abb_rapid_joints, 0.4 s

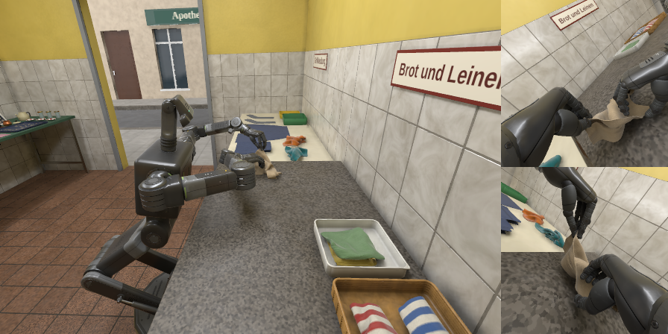R joints 100 -19 -96 91 -159 79 -82, 437 305 27, 41 31 -86, 79 35 50, 32, tips 15 24 124, 21 70 125, 4 71 125, -12 71 121, -28 73 109. L joints 117 98 -95 107 130 -44 -43, 472 401 107, 39 -30 -87, -68 54 -50, 0, tips 15 -41 125, 22 -51 126, 3 -47 126, -12 -47 122, -28 -48 109. Torso joints 170. Base. Camera 381 -968 604, 1 91 -41, 100 -3 -3
T_ROB_R: MoveAbsJ [100.1,-19.1,-96.2,91.0,-158.5,78.8,-81.5], vmax, fine, tool0;
T_ROB_R: g_MoveTo 31.9;
T_ROB_R: Set_thumb [14.9,23.6,124.3];
T_ROB_R: Set_index [20.9,70.4,125.3];
T_ROB_R: Set_middle [4.1,70.5,125.3];
T_ROB_R: Set_ring [-12.5,70.6,121.5];
T_ROB_R: Set_little [-27.5,72.9,108.9];
T_ROB_L: MoveAbsJ [116.8,98.5,-95.3,107.2,130.1,-44.4,-43.0], vmax, fine, tool0;
T_ROB_L: g_MoveTo 0.0;
T_ROB_L: Set_thumb [14.6,-41.2,124.8];
T_ROB_L: Set_index [22.1,-50.9,125.9];
T_ROB_L: Set_middle [2.8,-47.1,125.6];
T_ROB_L: Set_ring [-12.4,-46.7,121.5];
T_ROB_L: Set_little [-28.0,-48.5,109.3];
Set_torso [169.9];
Set_base [0.0,0.0,0.0];

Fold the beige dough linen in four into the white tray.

T_ROB_R: MoveAbsJ [100.1,-19.2,-96.3,91.0,-158.6,78.9,-81.4], vmax, fine, tool0;
T_ROB_R: g_MoveTo 31.8;
T_ROB_R: Set_thumb [14.6,23.1,124.5];
T_ROB_R: Set_index [20.9,69.9,125.3];
T_ROB_R: Set_middle [4.1,70.5,125.4];
T_ROB_R: Set_little [-27.5,72.8,108.9];
T_ROB_L: MoveAbsJ [116.9,98.6,-94.9,107.1,129.9,-44.9,-42.6], vmax, fine, tool0;
T_ROB_L: g_MoveTo 0.5;
T_ROB_L: Set_thumb [20.0,-77.3,105.0];
T_ROB_L: Set_index [18.4,-28.8,115.1];
T_ROB_L: Set_middle [5.6,-37.6,119.4];
T_ROB_L: Set_little [-27.9,-49.2,109.3];
Set_base [0.0,-0.1,0.0];
